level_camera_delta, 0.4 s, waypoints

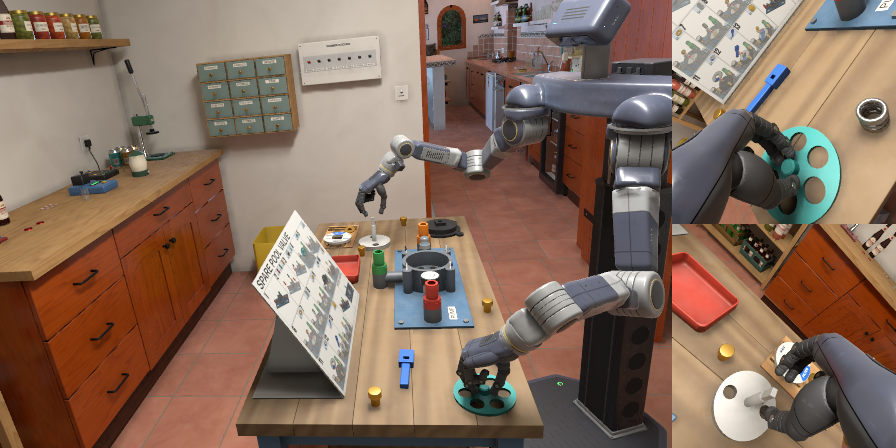R 72 543 1578, 0 100 0, -100 0 -5, 37, tips 15 21 124, 24 73 125, 7 73 125, -10 40 66, -22 39 59. L 224 646 781, 0 100 1, 85 1 -52, 18, tips 15 -30 124, 24 -63 125, 6 -62 126, -10 -40 66, -21 -39 59. Base. Camera 659, -3 34 94, 100 10 0

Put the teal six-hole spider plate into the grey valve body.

R500500500t500500500i500500500r500500500l500500499 L500500500500500500482t502487497i499507499m500507498r500500498l499500500 B500500500
